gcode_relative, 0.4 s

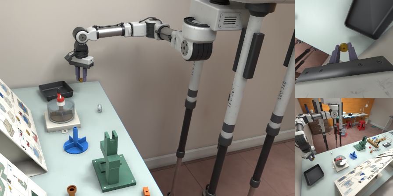R 636 -373 83, 1 0 -100, 76 -65 1, 24. Base. Camera 870 985 743, -36 -80 -48, -93 36 8

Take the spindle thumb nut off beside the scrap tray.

G91 G1 X-7.2 Y-14.0 Z-55.0 A0.3 B0.0 C-15.7 S0.2
